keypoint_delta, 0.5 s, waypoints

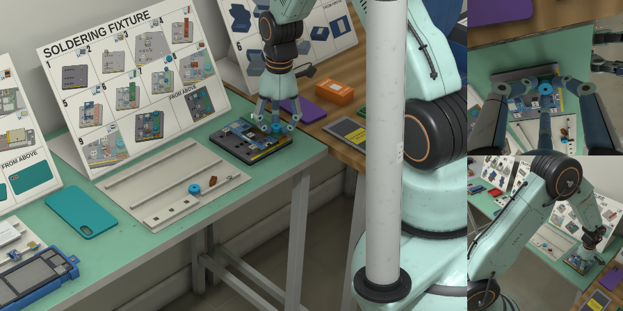R 104 993 1481, 0 100 -1, 3 -1 -100, 29, tips 0 -22 147, 20 11 147, -19 11 147. Base. Camera 1841, 0 59 81, 100 -1 0

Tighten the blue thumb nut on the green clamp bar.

R500500500496500476504500524t500510497i488493496m511494496
